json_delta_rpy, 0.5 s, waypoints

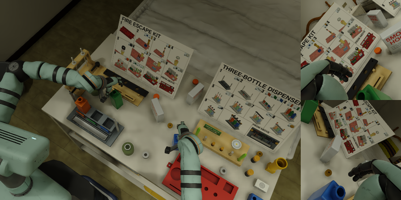R 564 -326 162, 0 0 -100, 85 52 0, 71, tips 12 -3 105, 20 81 106, 5 81 106. L 594 50 163, 1 0 -100, -98 19 0, 72, tips 12 3 105, 18 -82 105, 3 -81 105. Base. Camera 204 -406 1192, 38 25 -89, 54 -84 0

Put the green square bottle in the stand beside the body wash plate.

{"right": {"position": {"x": 0.0, "y": 0.6, "z": -0.1}, "thumb": {"thumb_x": 0.1, "thumb_y": -0.2, "thumb_z": 0.3}, "index": {"index_x": 0.0, "index_y": -0.2, "index_z": -0.1}, "middle": {"middle_x": 0.0, "middle_y": -0.1, "middle_z": 0.0}}, "left": {"position": {"x": -0.2, "y": 0.2, "z": 0.1}, "grip": 1.00, "thumb": {"thumb_x": 0.0, "thumb_y": 7.4, "thumb_z": -1.0}, "index": {"index_x": 1.8, "index_y": -8.0, "index_z": 0.0}, "middle": {"middle_x": 1.7, "middle_y": -8.8, "middle_z": 0.1}}, "base": {"forward": 0.0, "left": 0.1, "turn_left": 0.0}}
